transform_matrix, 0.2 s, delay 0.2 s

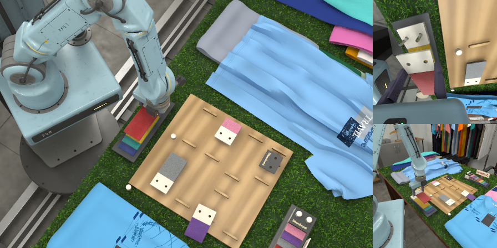R 308 274 849, 0 1 -100, 89 45 1, 57. Base. Camera 849 3 2179, -32 22 -92, 52 85 2
matrix: -0.448 0.894 0.004 0.308 0.894 0.448 0.006 0.274 0.004 0.007 -1.000 0.849; gripper: 0.057
base: 0.000 0.000 0.000

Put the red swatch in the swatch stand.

matrix: -0.461 0.887 0.007 0.288 0.887 0.461 0.004 0.298 0.001 0.008 -1.000 0.839; gripper: 0.047
